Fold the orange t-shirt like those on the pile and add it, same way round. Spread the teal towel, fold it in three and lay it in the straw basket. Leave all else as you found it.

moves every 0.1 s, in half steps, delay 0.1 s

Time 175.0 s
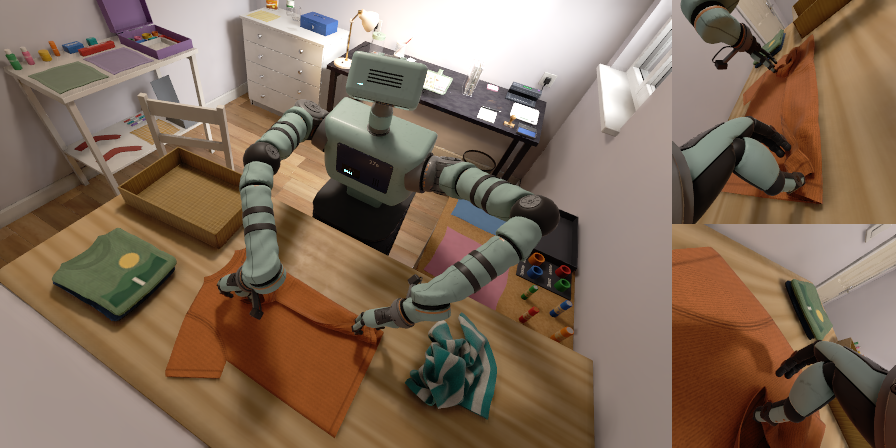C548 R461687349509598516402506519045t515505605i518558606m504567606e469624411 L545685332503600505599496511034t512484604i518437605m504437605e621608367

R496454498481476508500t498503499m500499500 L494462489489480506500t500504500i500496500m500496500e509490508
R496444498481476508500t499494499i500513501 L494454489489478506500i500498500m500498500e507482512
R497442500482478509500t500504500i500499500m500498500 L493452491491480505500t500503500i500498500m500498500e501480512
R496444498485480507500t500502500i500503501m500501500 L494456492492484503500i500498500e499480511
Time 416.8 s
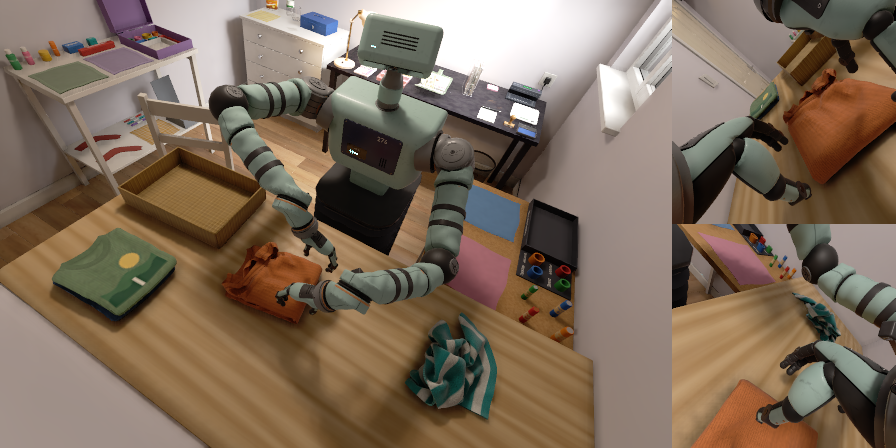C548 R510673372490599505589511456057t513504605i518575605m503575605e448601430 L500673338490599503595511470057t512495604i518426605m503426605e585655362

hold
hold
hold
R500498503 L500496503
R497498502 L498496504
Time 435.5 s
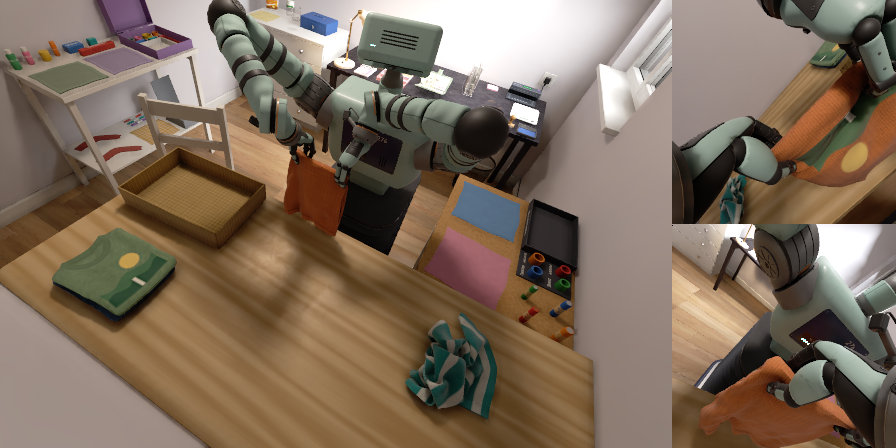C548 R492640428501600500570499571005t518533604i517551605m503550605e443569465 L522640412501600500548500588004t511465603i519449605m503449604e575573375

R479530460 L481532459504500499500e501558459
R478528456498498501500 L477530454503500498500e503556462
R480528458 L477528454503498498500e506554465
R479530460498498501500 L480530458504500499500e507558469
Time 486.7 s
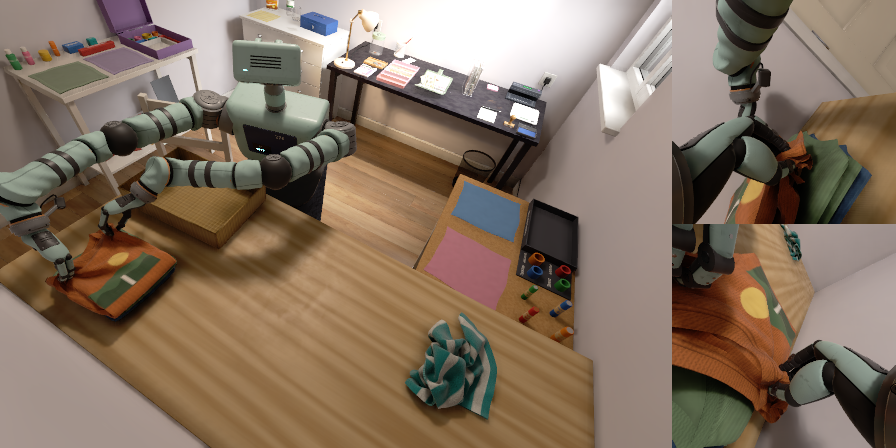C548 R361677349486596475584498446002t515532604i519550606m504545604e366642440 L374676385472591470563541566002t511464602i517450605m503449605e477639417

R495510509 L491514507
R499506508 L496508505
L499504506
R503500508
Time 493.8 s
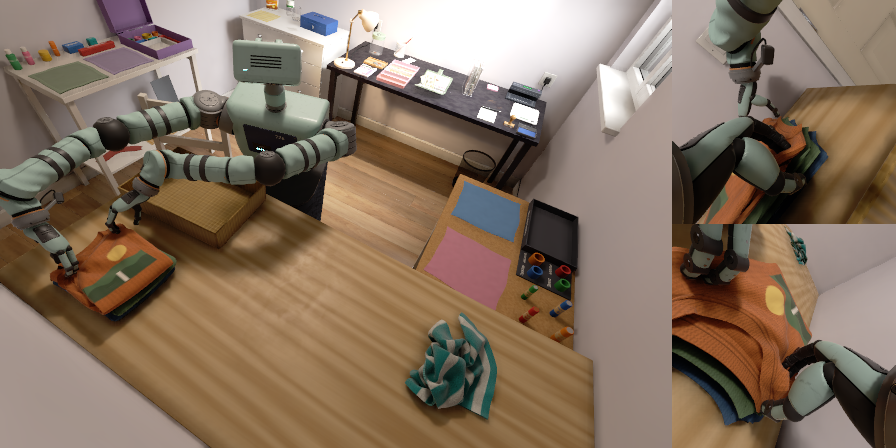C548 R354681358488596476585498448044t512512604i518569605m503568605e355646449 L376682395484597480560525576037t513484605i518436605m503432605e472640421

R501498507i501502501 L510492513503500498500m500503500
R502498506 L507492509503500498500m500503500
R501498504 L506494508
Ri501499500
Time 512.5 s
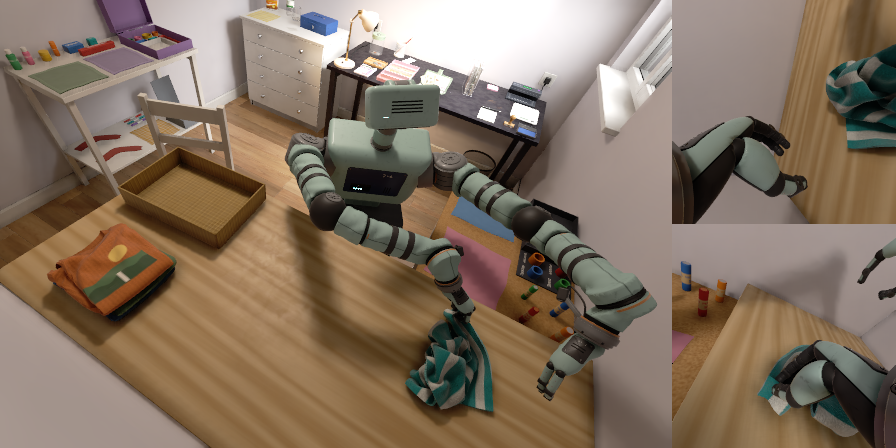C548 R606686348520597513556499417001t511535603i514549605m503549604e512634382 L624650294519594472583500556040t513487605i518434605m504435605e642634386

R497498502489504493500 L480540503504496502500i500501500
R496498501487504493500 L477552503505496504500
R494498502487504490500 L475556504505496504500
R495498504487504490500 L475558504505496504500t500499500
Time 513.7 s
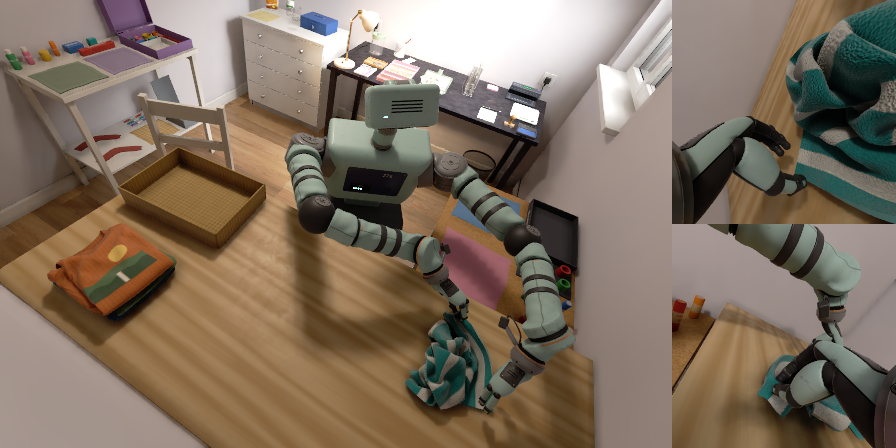C548 R606686347538591485546467418001t511536603i514550605m503549604e506637380 L612688296514598484577500564037t513486605i518436605m504436605e647652386

L493532508
L495520506
L496508505
hold
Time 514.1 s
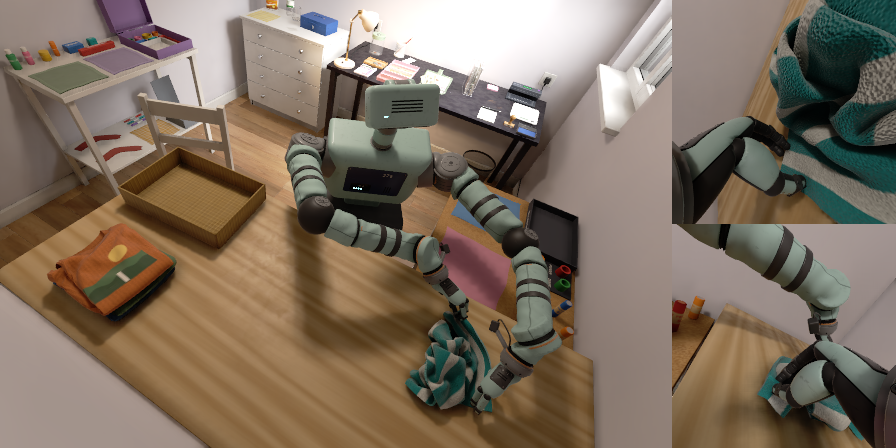C548 R606686348538591484546467418001t511536603i514550605m503549604e506637380 L612693297513598483576500564037t512486605i517436605m504436605e648655387

hold
Lt502500500
Li501500500
hold
Lt502496500i501502500m500501500
Lt502486498i500508499m500504499
Lt503478495i500514498m500507498
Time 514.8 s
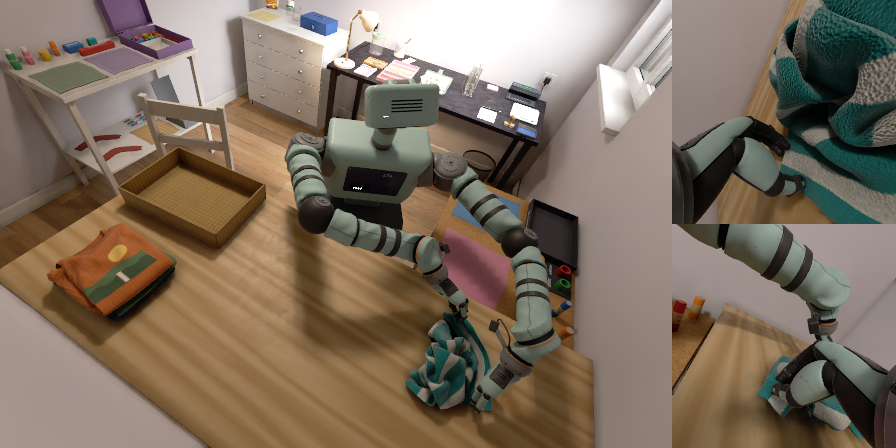C548 R606686347538591485546467418001t511536603i514550605m503549604e506637380 L612693297513598483577501564036t512485604i517436605m504436605e648655387

Lt503477494i500515497m500508498
Lt502483495i500513498m500508499
Lt500495499i500505499m500505500
Lt500501501i500501500m500502500
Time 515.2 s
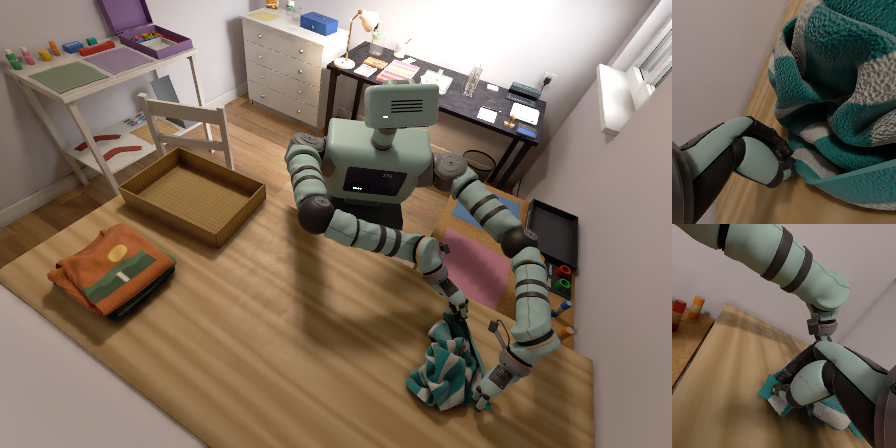C548 R606686347538591485546467418001t511536603i514550605m503549604e506637380 L611693297513598484577501564003t514464600i517450603m504446603e648655387

Lt499507502i501497501m500498501
Lt499513504i501493503m500496502
Lt499515504i501492503m500495502
Lt499514503i501490503m500497501
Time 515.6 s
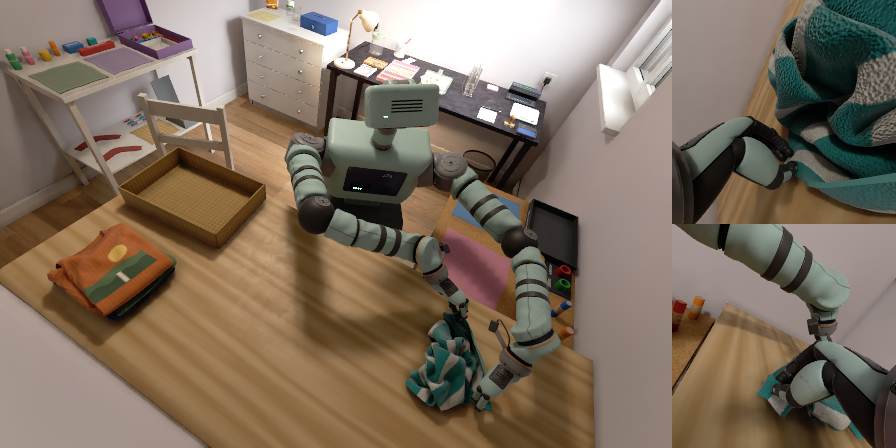C548 R606686347538591485546467418001t511536603i514550605m503549604e506637380 L612693297513598484577501564012t513471602i517449603m504444605e648655387

Lt500511502i501490502
Lt500509501i501490502
Li501491502
Lt501503501i501493502m500502500
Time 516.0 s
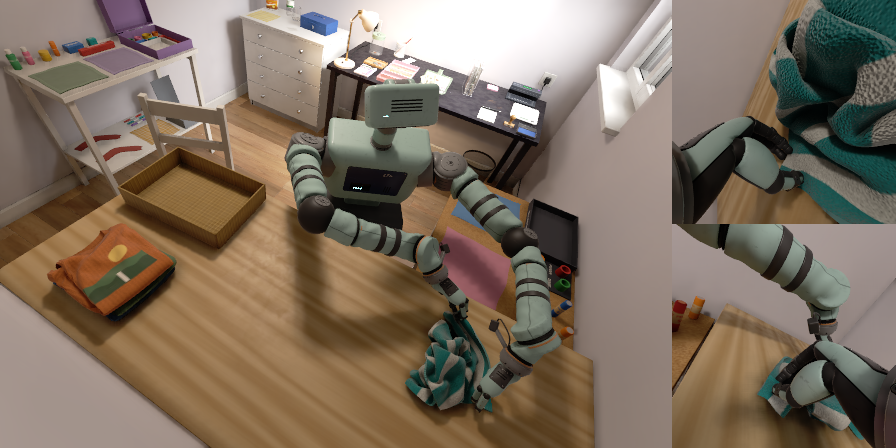C548 R606686348538591485546467418001t511536603i514550605m503549604e506637380 L611693297513598483577501564026t512482605i518444605m504442605e648655387

Lt501499500i500497501m500501500
Lt502489498i500504499m500503499
Lt502482496i500509498m500504499
Lt503476493i500514496m500507498
Lt503477491i500515495m500507497
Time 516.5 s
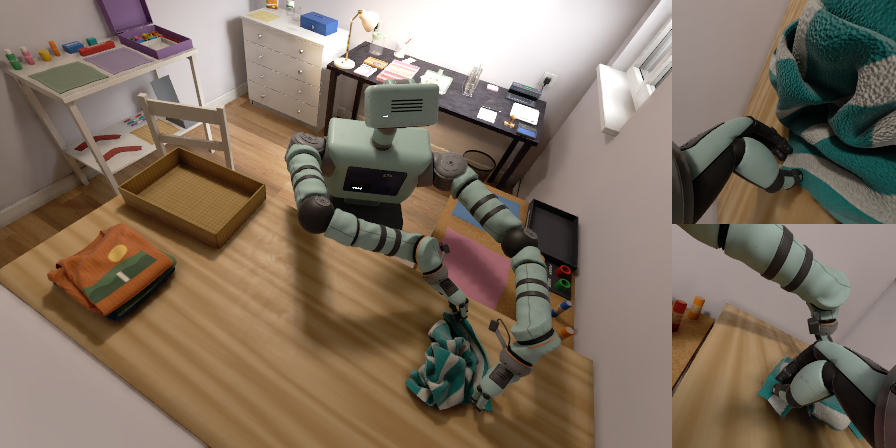C548 R606686347538591485546467418001t511536603i514550605m503549604e506637380 L611693297513598483577501564018t513475604i517446605m504444605e648655387

Lt502483493i499512496m500507498
Lt501487495
Lt502487495i499511496m500504500
Lt502486494i500512495m500503499
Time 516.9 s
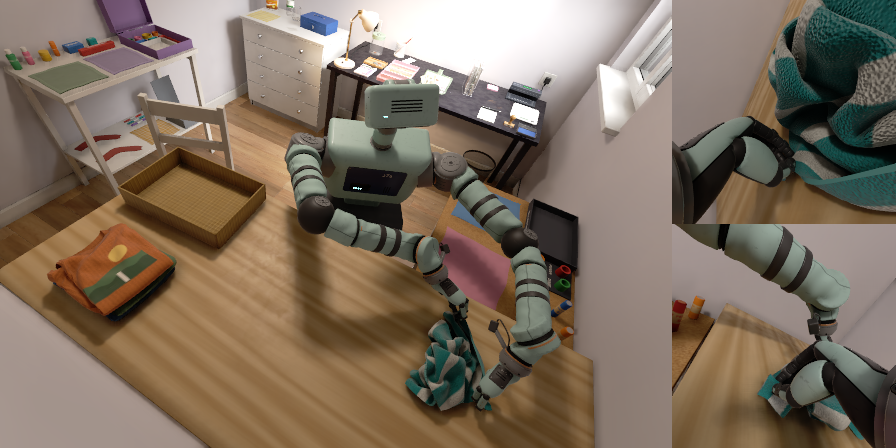C548 R606686347538591484546467418001t511536603i514550605m503549604e506637380 L611693297513598484577501564000t513463601i517452603m504452602e648655387

Lt502485493i500514495m500504499
hold
Lt502485493i499515494m500504499
Lt502485493i499515494m500504499
Lm500504499
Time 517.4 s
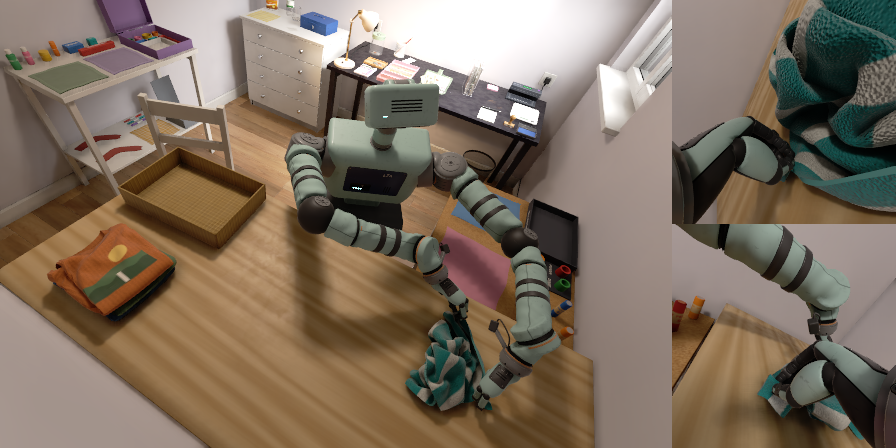C548 R606686347538591485546467418001t511536603i514550605m503549604e506637380 L611693297513598484577501564000t513459600i517455603m503455603e648655387

Li500513495
Lt504488495m501504499
Li499513494
Lt504487494i498513494
Lm500504498
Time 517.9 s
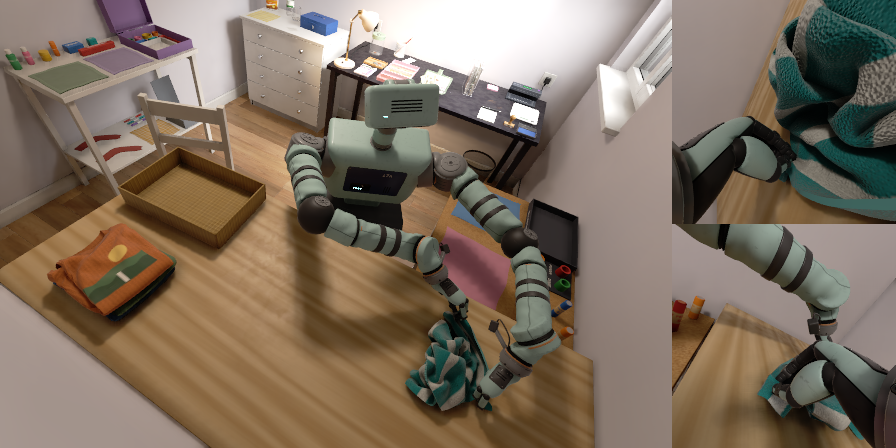C548 R606686347538591485546467418001t511536603i514550605m503549604e506637380 L611693297513598484577501564000t512458600i517456604m504456603e648655387

Lm500505498
Lt503487493
Li497505498m500506498
Li497505498
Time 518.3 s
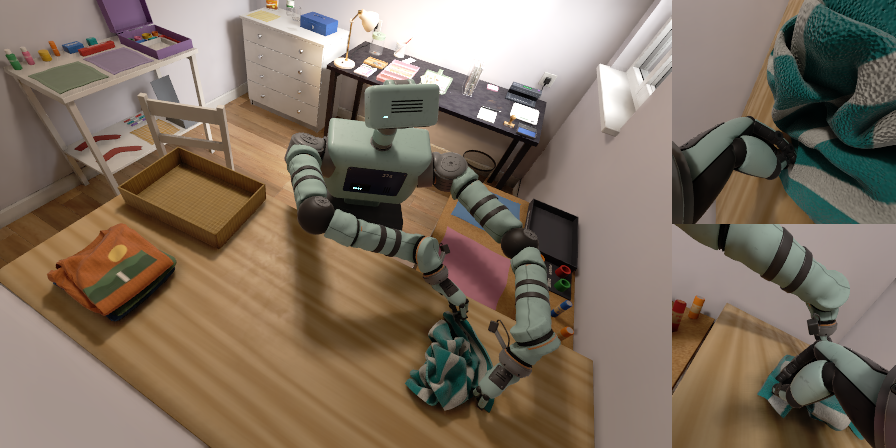C548 R606686347538591485546467418001t511536603i514550605m503549604e506637380 L611694297513598484577500564000t513453598i520464601m503457603e648655387

R497494502 L501496502t502491495
R497488502 L501488502i497506497m501504498
R495482504 L501478502t503491495
R494486505 L500480500i497507496
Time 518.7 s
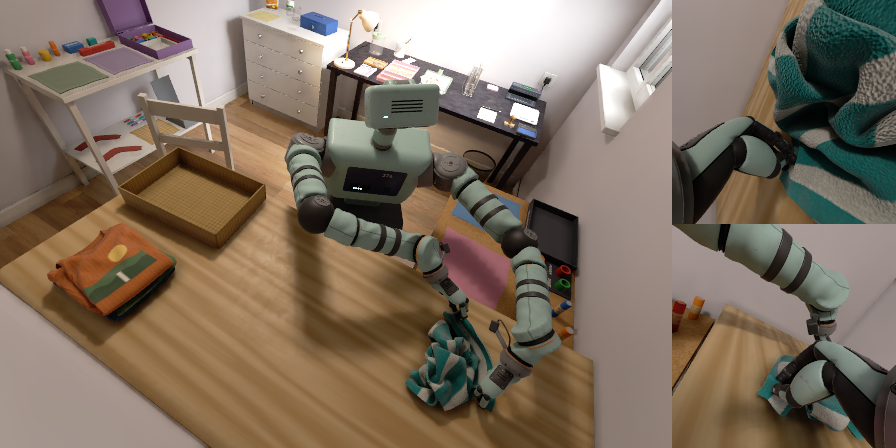C548 R606685347538591485546467418001t511536603i514550605m503549604e505636380 L612692297514598484577500564000t513452598i519463602m503459603e648654387

Li498508496
L498494504
hold
Lt504491495i500508496
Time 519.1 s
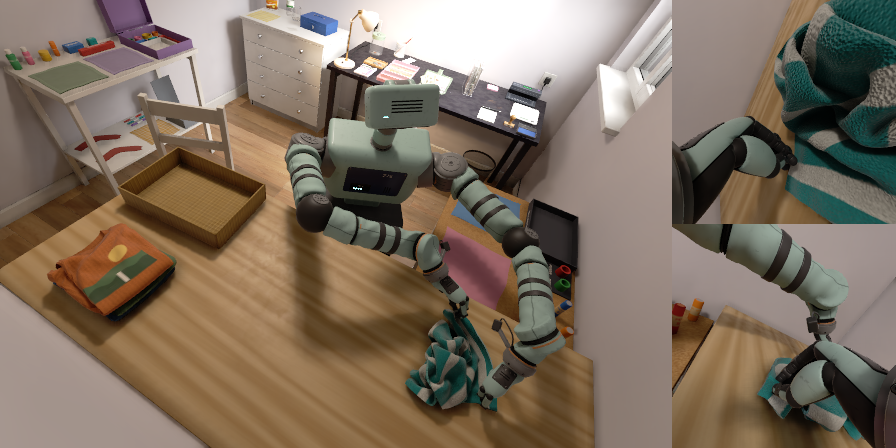C548 R605683348538591485546467418001t511536603i514550605m503549604e505635380 L612691297514598484577500564000t511452598i516464601m503459603e647654386

Lt503494498i501504497m500503499
L501496504501496502500t502501501i501500498m499500500
L504494505502492503500t500512506i502491501m499495502
L508494507502488506500t499523508i501483503m500489503
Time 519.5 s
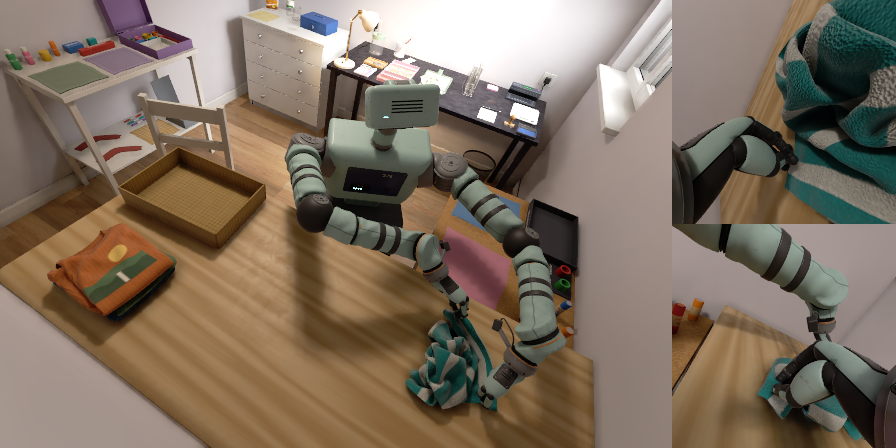C548 R605684348538591485546467418001t511536603i514550605m503549604e505635380 L613690297513598485575500566000t512452599i518463601m503459603e648653387

L509494508502484506500t499520507i501488503m500493502
L509494508503484508500t499525506i502485503m500489502
L511494507503484508500t498520505i503491503m500495501
L511494507503484508500t498525505i502486503m500490501
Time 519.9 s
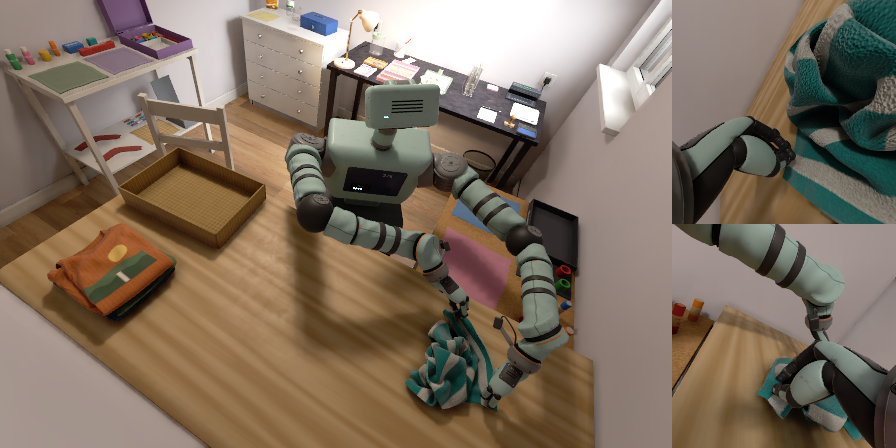C548 R605684348538591485546467418001t511536603i514550605m503549604e505635380 L615690298509599489567502574000t511460602i519453602m502451605e650653388

L511494507505484506500t500509501i500496501m501498500
L508494507504484505500t501509500i499493501m501493500
L505494506502488506500t501502500i498498501m500498500
L505494506501492504500t501507500i499494501m500493500
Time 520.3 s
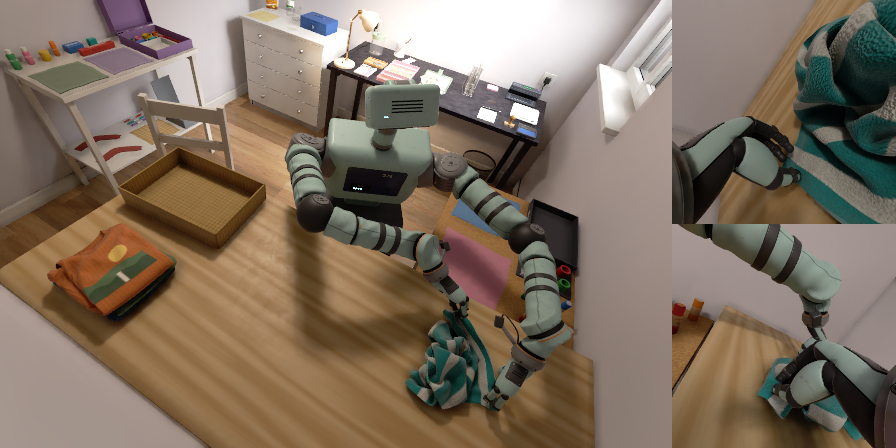C548 R605684348538591485546467418001t511536603i514550605m503549604e505635380 L617689299505600492557503582023t511479605i520442605m503444605e653652390

L504496505501494502500t501510500i499490500m500490500
Li499491500m500490500
hold
Lt501502499i499499500
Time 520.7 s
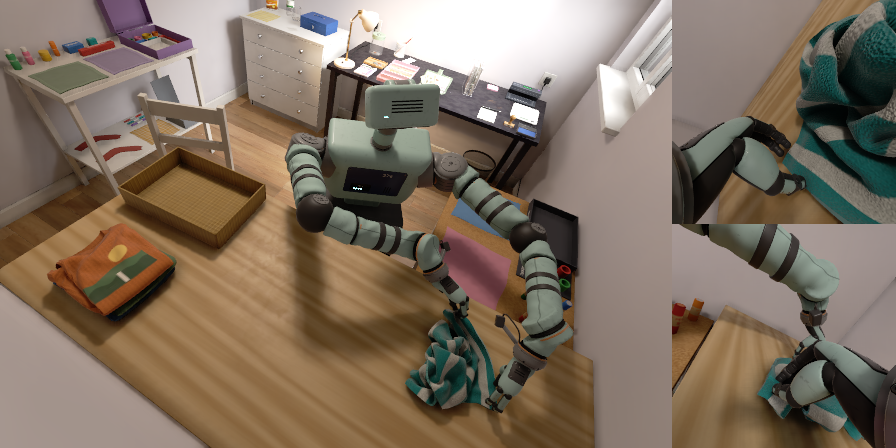C548 R605684348538591485546467418001t511536603i514550605m503549604e505635380 L618689299504600493555503584041t511487605i519433605m503434606e653652390

Li499500500
Lt501500500
L498500504
L500504503
L500510503
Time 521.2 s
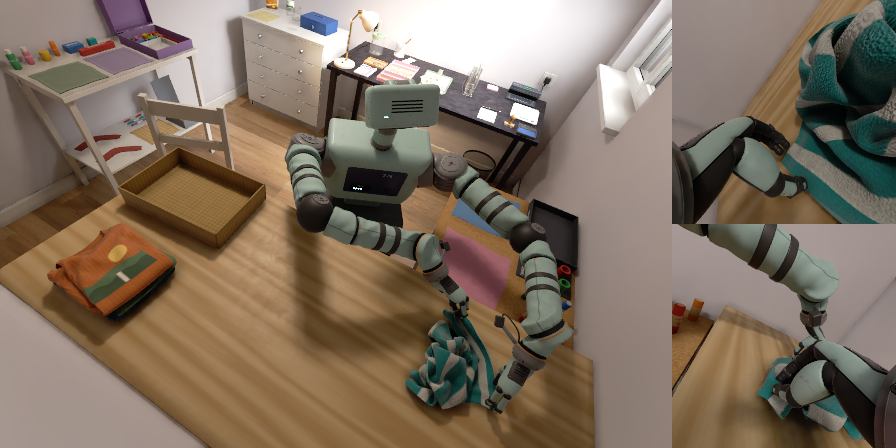C548 R605684348538591485546467418001t511536603i514550605m503549604e505635380 L618690299504600493555503584042t512488605i518433605m503433605e653652390

L498512504
L499512506
L501510504
L500508503
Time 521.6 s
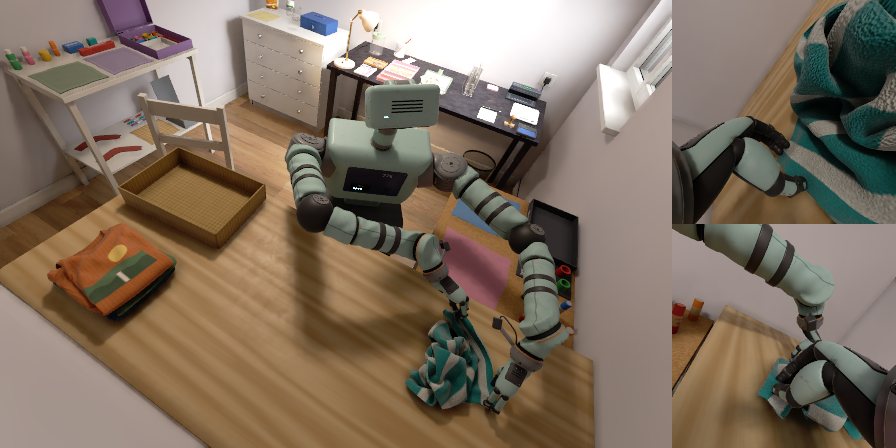C548 R605683348538591484546467418001t511536603i514550605m503549604e505635380 L618693300504600493555503584041t512487605i518433605m503433605e654654390

L500510503t501501500
Lt501502500
Lt502502500
hold
Lt502503500
Lt502501501
Lt502494500i500504500m500503499
Lt502487499i500508499m500505499
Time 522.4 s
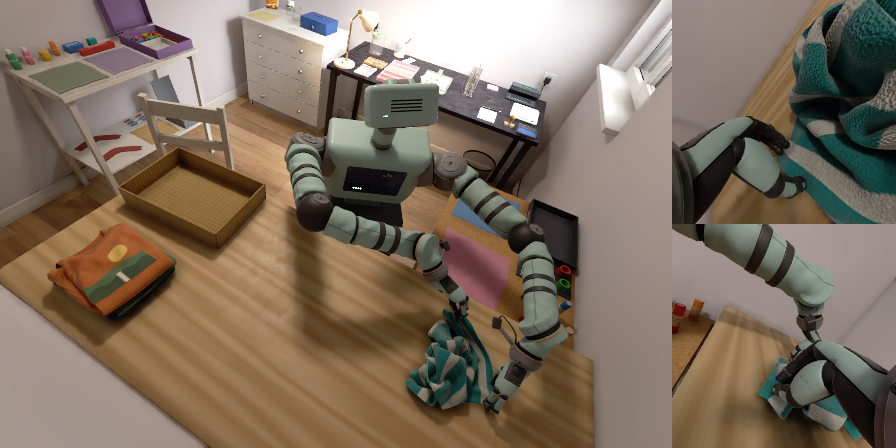C548 R605684348538591485546467418001t511536603i514550605m503549604e505636380 L618693300504600493555503584041t512487604i518433605m503433605e653654390

Lt502482497i500512499m501506499
Lt502479496i500512498m501507499
Li500510498m500507499
Lt501494499i500505499m500504500
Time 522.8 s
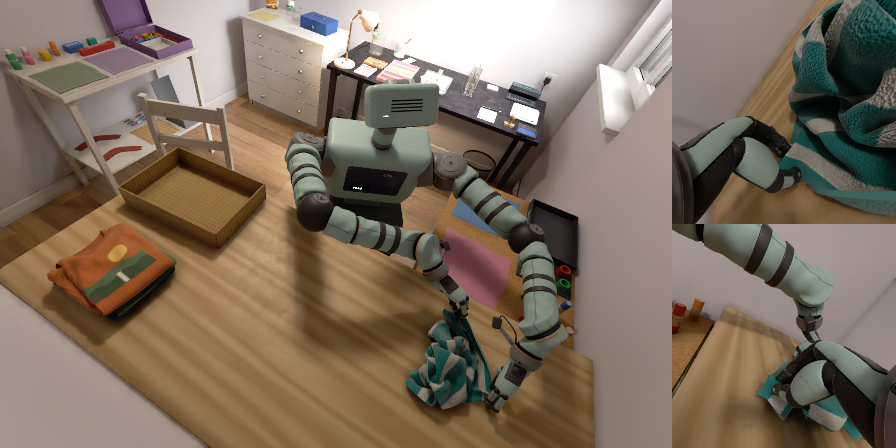C548 R605684348538591485546467418001t511536603i514550605m503549604e505636380 L618693300504600493555503584019t513472602i517443604m504439604e653654390

Lt500503501i500500501m500501500
Lt499512503i500494502m500497501
Lt499516503i500491502m500496501
Lt499515503i500491502m500496502
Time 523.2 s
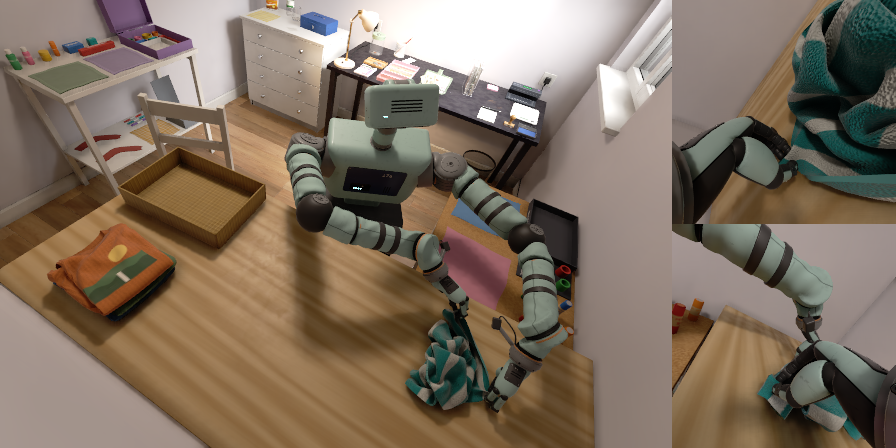C548 R605683348538591485546467418001t511536603i514550605m503549604e505635380 L618693300504600493555504584012t514469602i517447604m504442604e654654391

Lt499514503i501491502m500496502
Lt500513502i501493501
Lt500512502
Lt501509501i500498500m500501500
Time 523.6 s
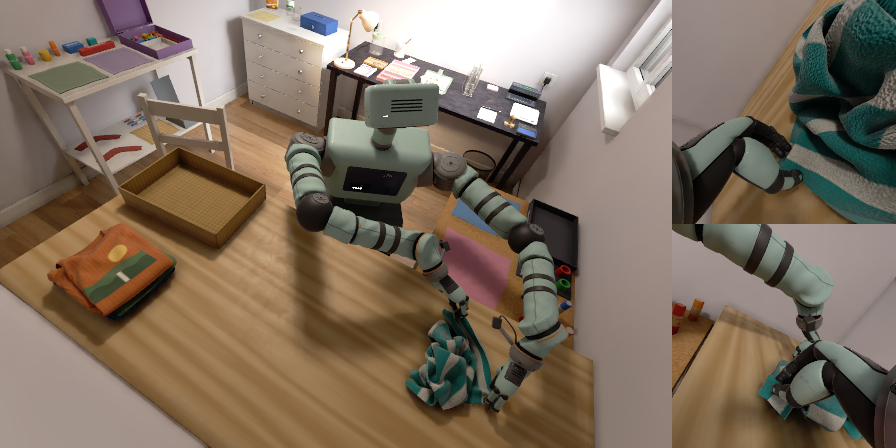C548 R605683348538591484546467418001t511536603i514550605m503549604e505635380 L618693300504600493555504584029t512480604i518438605m504438606e654654390

Li500500501
L501510502t501497500i500503500
Lt502490499i500506499m500504499
Lt502484496i499510497m500505498
hold
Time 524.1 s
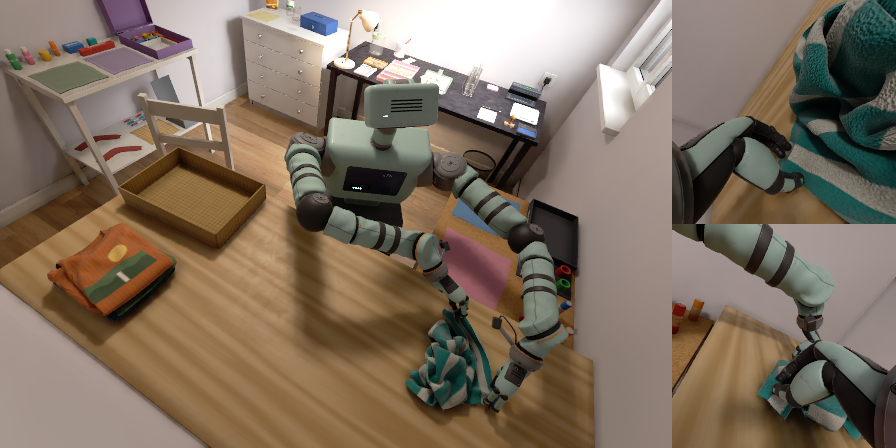C548 R605683348538591484546467418001t511536603i514550605m503549604e505635380 L618693300504600493555503584030t512481604i518439606m504440606e653654390

Lt502488497i500507499m500504499
Lt501494499
Lt501494499i500504500m500503500
Lt501490497i500507498m500505499
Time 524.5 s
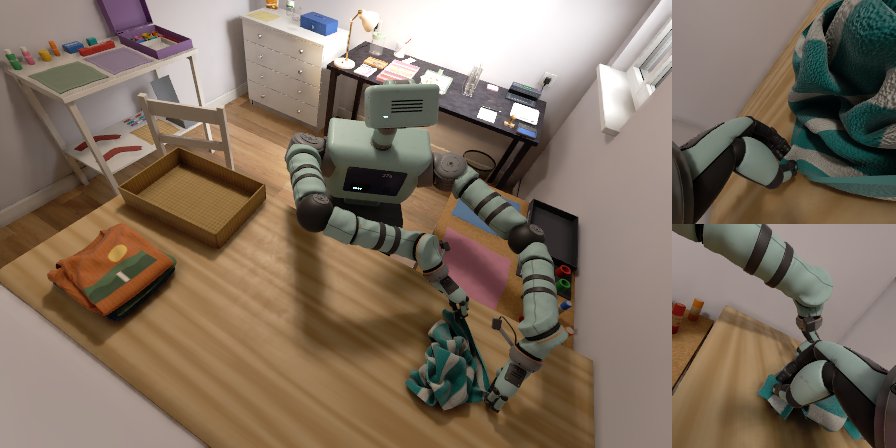C548 R605684348538591485546467418001t511536603i514550605m503549604e505635380 L618693299504600493555504584008t514467601i517447603m504445604e654654390

Li500508498m500505499
Lm500505499
Lt501490496i500509498m500504500
Lm500504500
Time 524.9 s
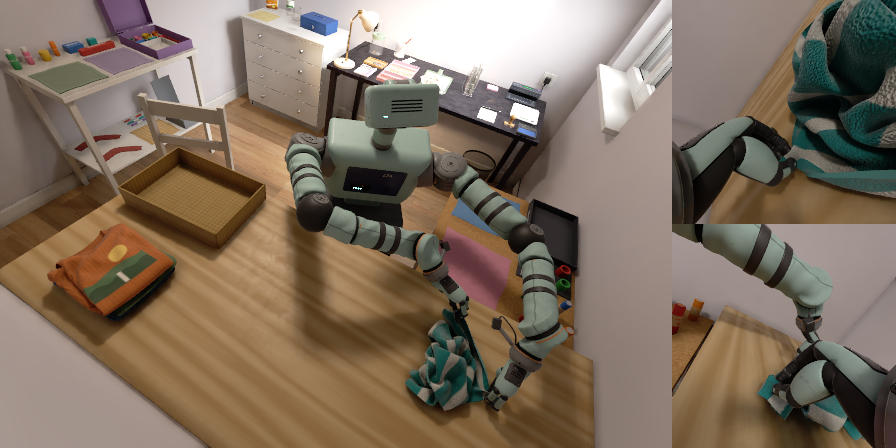C548 R605683348538591484546467418001t511536603i514550605m503549604e505635380 L618693299504600493555504584003t514464601i518449604m504449603e654654390

Lt501487495i499511497m500505499
Lt501485493i499511496m500505498
Lt501484493i499513496m500506498
Lt502483492i500514495
Lt502482492m501506498
Lt502482491i499514494m501507497
hold
Lt501481491i499515494
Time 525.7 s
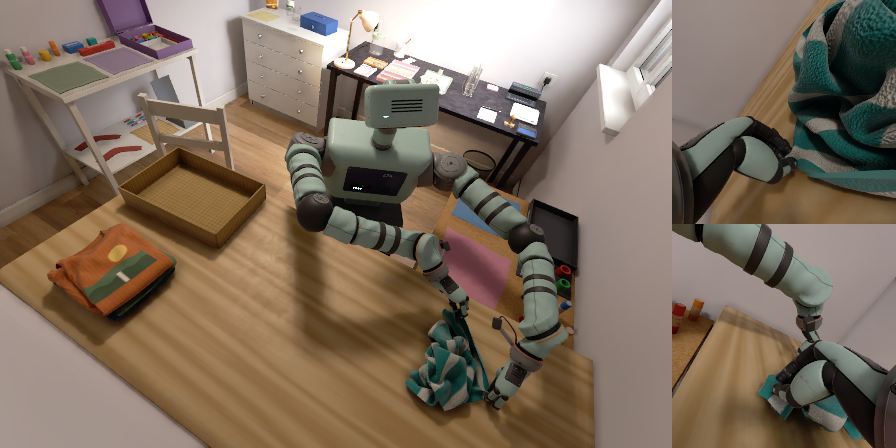C548 R605683348538591485546467418001t511536603i514550605m503549604e505635380 L618693300504600493555504584000t514464602i517450604m504452604e654654390

Li500515494
hold
hold
R498496501 L500506503m500507497
R496492501 L498498504500498500500
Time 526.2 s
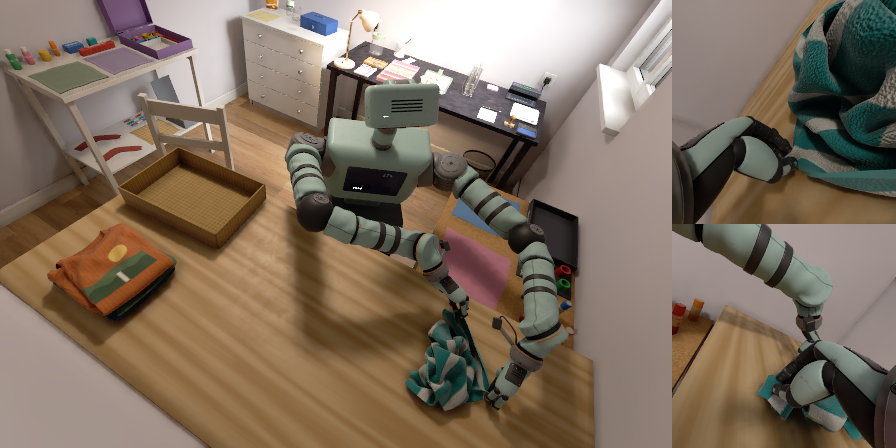C548 R605683348538591485546467418001t511536603i514550605m503549604e505635380 L618693299504600493555504584000t515463602i519450604m504451604e654654391

R493488501501498502500 L497488502500496500500
R492482499502496503500 L497474502500496500500i498516494
R489478499504494505500 L495458504498494501500t501481490m500507497
R487476500504494505500 L494452505498492501500
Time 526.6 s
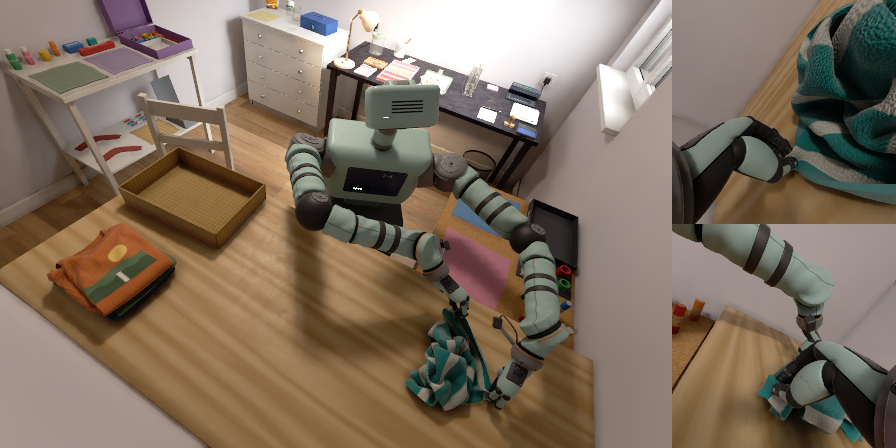C548 R604681347536592487548469418001t511536603i514550605m503549604e503632380 L618690299504600493552504585000t515464602i518450605m504452604e654652391

R487476500504496505500 L494454505497494500500i499516493m500507497
R488478497504496505500 L495456504497494500500t502480490
R489478499504494505500 L495458504498494501500
R490480500502494503500 L495460504498494501500m501507497
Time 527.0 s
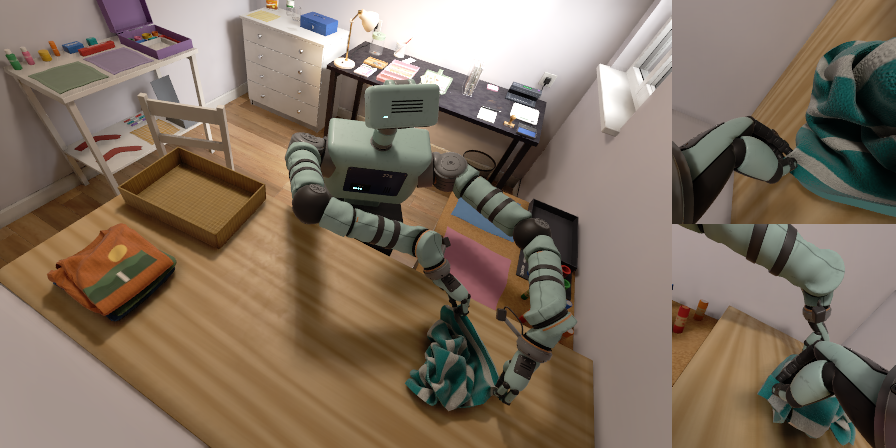C548 R602677347534594490552473419001t511536603i514550605m503549604e502629381 L618681300504600491548506588000t514464603i517450605m503452604e655648391

R490482500502496503500 L497466502500494500500
R492484499 L497474502500496500500
R493488501501498502500 L497480502
L498488504
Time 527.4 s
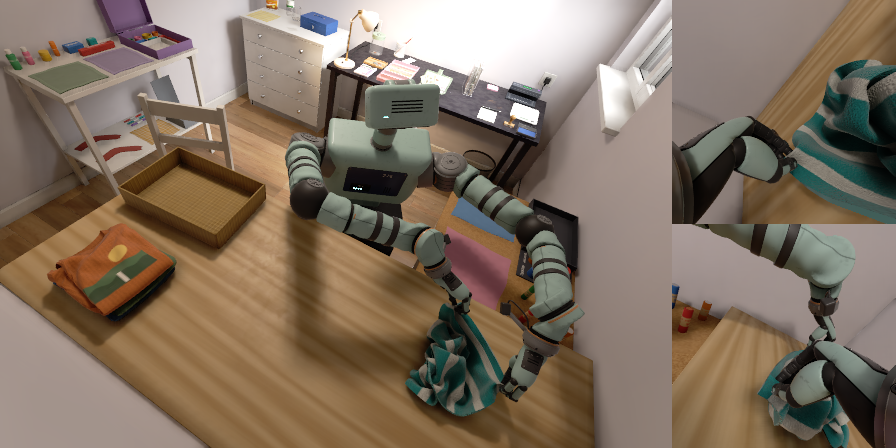C548 R600673346531595493556476420001t511536603i514550605m503549604e500625382 L617674300503600491544507589000t514464603i517450605m504452604e654645391

hold
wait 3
R498498504
L497496502500498500500
hold
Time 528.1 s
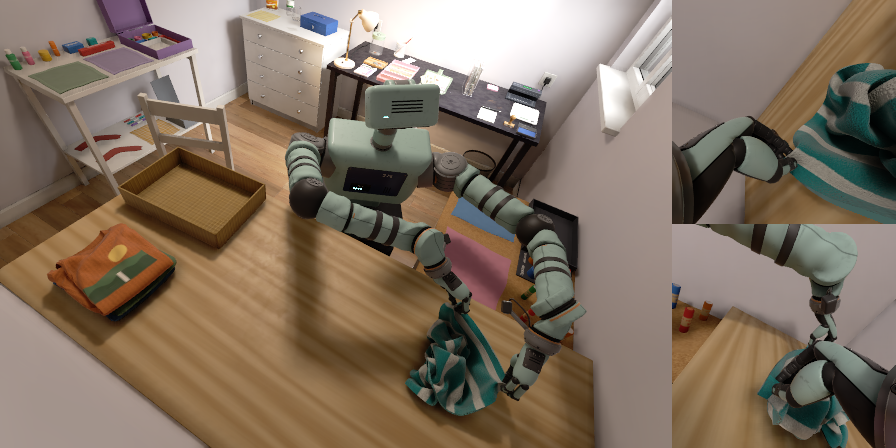C548 R600673346531595494556476421001t511536603i514550605m503549604e500625382 L617673300503600491544507589000t514464603i517450605m504452604e654644391

hold
R488488501497498502500 L495488504498496501500
R477478500496494505500 L495476506497492502500
R468466497496492508500 L492464509495486504500
